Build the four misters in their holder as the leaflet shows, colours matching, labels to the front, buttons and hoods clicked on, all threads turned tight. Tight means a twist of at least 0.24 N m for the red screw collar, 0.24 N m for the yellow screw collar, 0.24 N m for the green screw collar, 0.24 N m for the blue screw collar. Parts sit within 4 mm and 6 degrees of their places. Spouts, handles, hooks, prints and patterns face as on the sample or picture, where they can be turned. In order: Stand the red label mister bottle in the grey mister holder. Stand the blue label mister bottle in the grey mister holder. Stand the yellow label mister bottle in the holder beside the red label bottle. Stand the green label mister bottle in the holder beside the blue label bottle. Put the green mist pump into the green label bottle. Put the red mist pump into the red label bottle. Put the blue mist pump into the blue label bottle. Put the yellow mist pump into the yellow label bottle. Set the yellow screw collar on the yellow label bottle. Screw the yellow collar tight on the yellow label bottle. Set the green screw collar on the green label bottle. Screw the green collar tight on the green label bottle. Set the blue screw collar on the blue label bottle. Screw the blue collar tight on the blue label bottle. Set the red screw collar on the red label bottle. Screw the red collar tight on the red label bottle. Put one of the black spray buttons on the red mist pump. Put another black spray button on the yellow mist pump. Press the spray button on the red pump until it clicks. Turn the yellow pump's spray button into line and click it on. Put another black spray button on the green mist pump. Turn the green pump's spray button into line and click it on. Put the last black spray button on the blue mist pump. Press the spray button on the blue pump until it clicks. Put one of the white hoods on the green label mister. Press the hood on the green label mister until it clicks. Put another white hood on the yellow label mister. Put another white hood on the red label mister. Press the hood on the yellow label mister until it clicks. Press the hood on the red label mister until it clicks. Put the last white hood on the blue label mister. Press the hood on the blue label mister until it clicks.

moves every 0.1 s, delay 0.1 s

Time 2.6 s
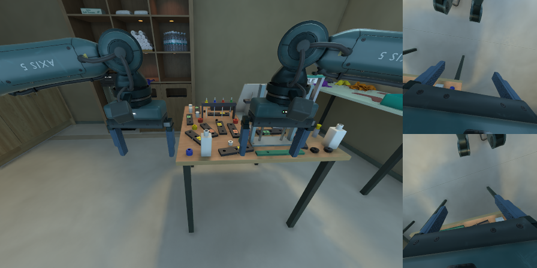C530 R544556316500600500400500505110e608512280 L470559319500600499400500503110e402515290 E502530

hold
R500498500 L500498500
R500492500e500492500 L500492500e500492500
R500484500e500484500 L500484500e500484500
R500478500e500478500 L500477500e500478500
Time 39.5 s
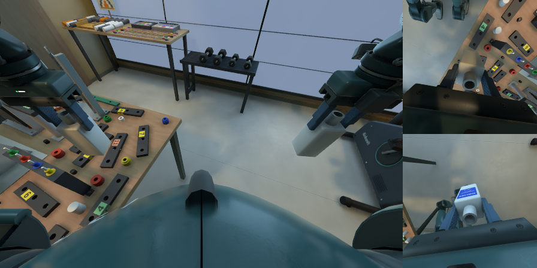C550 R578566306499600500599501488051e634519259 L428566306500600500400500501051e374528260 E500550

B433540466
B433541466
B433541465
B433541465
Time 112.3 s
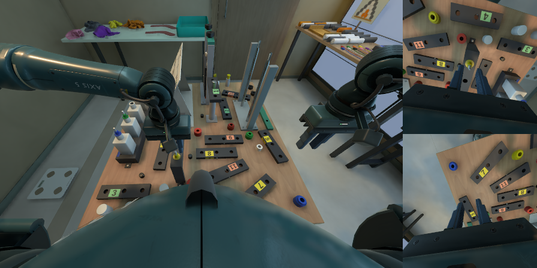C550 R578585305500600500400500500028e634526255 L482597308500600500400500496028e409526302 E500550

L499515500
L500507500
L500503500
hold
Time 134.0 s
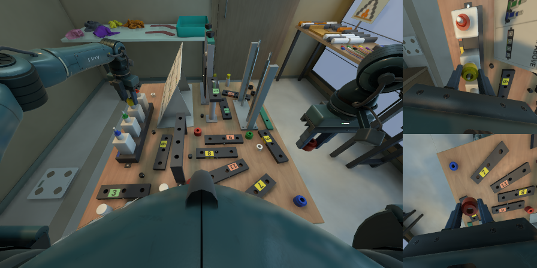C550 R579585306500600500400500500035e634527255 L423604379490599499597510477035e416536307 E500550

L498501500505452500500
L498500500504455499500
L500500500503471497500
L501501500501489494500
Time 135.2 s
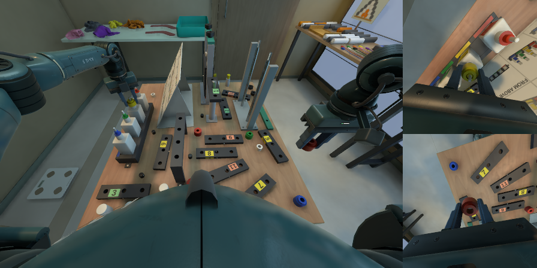C550 R579585306500600500400500500035e634527255 L423605379500600500585501553035e414538306 E500550

L501501500500460500500
L501501500500450499500
L501501500500445499500
L500501501500442499500
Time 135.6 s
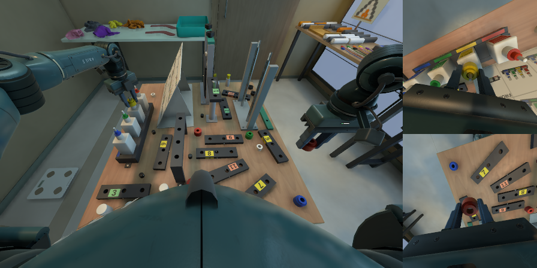C550 R579585306500600500400500500035e634527255 L423605379500600500550501587036e414537306 E500550

L499501501500442499500
L499501500500443500500
L499501500499443500500
L499501500499442499500e503495500
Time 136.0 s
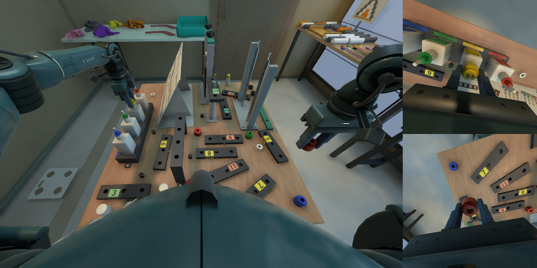C550 R579585306500600500400500500035e634527255 L423606379500600500477500597036e414537306 E500550

L499501499499450500500
L499501499499485500500
L500501499499524500500
L500501499500546500500
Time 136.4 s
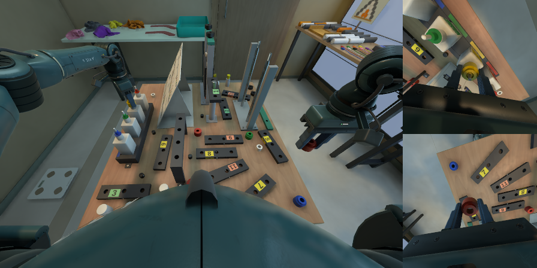C550 R579585306500600500400500500035e634527255 L423606379500600500443501582035e415536306 E500550

L501501500500553500500
L500500500500554500500
L500500500501553500500
L500501500501553500500
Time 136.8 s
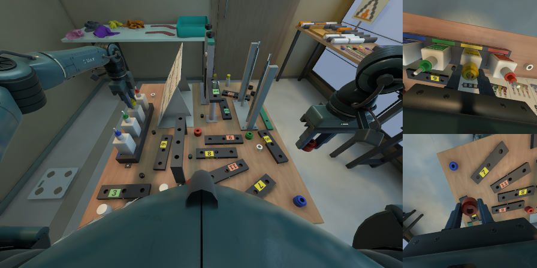C550 R579585306500600500400500500035e634527255 L423606379500600499513501599035e415537306 E500550

L500501500501554501500
L500501500501554501500
L500501501501554500500
L500501501501554500500
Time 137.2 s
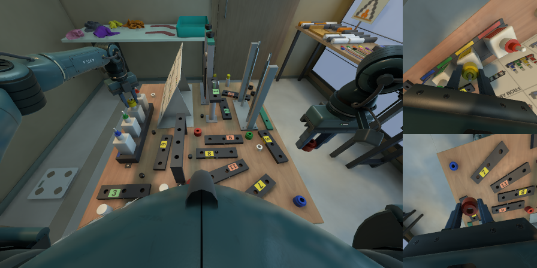C550 R579585306500600500400500500035e634527255 L423606379500600499579501562035e414538306 E500550

L500501501501554500500
L500501501501554500500
L500501501501554499500
L500500501501553499500
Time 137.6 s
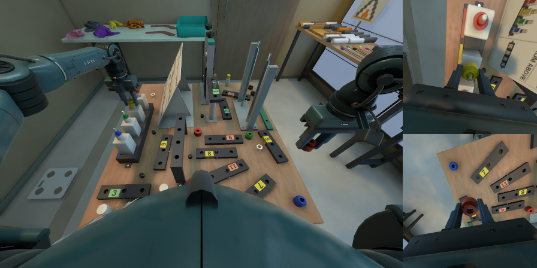C550 R579585306500600500400500500035e634527255 L423606379499600499599501489035e414539306 E500550

L501500501501554499500
L501501501501554499500
L501501500500554499500
L501501500500554499500
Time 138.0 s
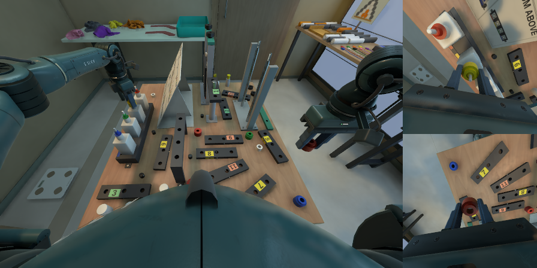C550 R579585306500600500400500500035e634527255 L423606379499600499563500423035e414540306 E500550

L501501500500554499500
L502501500500553499500
L502501500500553499500
L502501499500553499500
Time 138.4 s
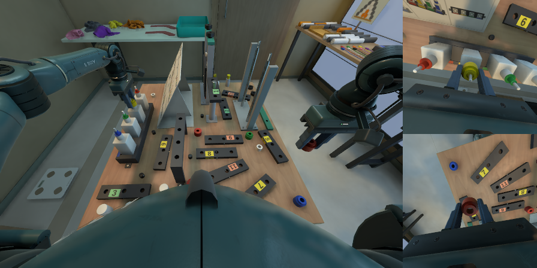C550 R579585306500600500400500500035e634527255 L423606379499600500491500400035e414540306 E500550

L501501499500553499500
L501501499499553499500e501498501
L501501500499554499500
L501501500499555499500
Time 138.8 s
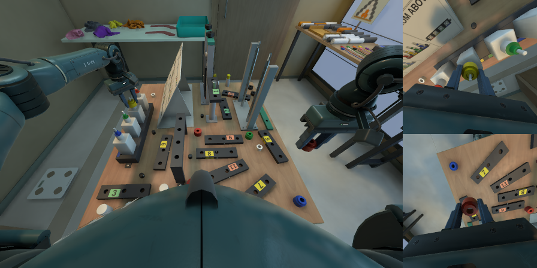C550 R579585306500600500400500500035e634527255 L423606379499600500425499434035e414540306 E500550

L501500499500551499511
L501500499500531499500
L500500499499512499500
L500500499499502500500
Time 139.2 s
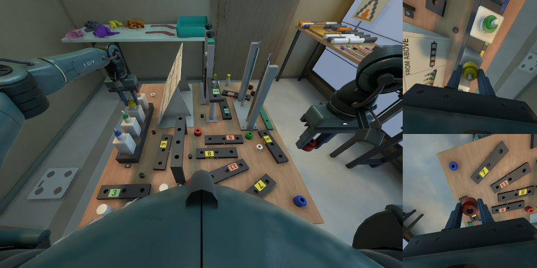C550 R579585306500600500400500500035e634527255 L423606379500600500401500486035e413540306 E500550

hold
hold
L500500500500496499500
L500500500500478499500
